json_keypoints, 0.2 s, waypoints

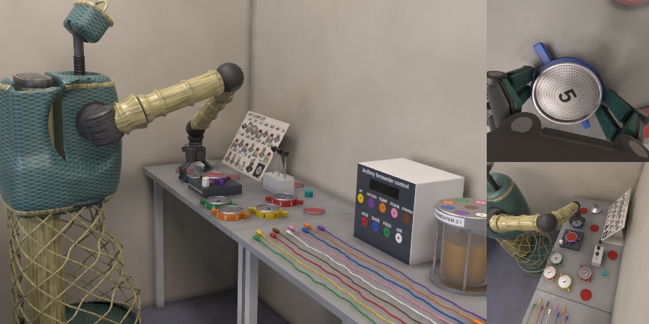R 604 138 15, 0 0 -100, 100 3 0, 112. Base. Camera -618 -2487 780, 48 85 -23, 87 -49 2
{"arm": {"points": [604.4, 137.2, 135.5, 538.3, 135.5, 15.7, 669.9, 139.6, 15.3]}, "base": [0.0, 0.0, 0.000]}

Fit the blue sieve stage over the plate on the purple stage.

{"arm": {"points": [604.5, 137.0, 133.3, 538.5, 135.4, 13.4, 670.1, 139.4, 13.2]}, "base": [-0.2, 0.0, 0.000]}
